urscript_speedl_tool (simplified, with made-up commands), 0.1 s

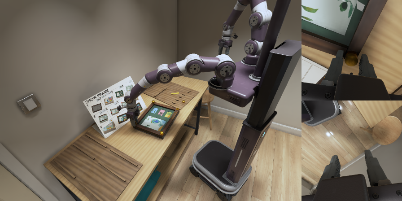R 545 552 1286, -1 100 0, -48 -1 87, 50. L -191 807 829, -1 100 0, -31 0 -95, 34. Base. Camera 870, -6 60 80, 100 9 0

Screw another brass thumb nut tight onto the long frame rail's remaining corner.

right: speedl(in_tool([0.000, 0.000, 0.000, 0.00, 0.00, 0.00]), a=5)
right: rq_move(118)
left: speedl(in_tool([0.000, 0.000, 0.000, 0.00, 0.00, 0.00]), a=5)
left: rq_move(213)
set_base([0.000, 0.000, 0.00])
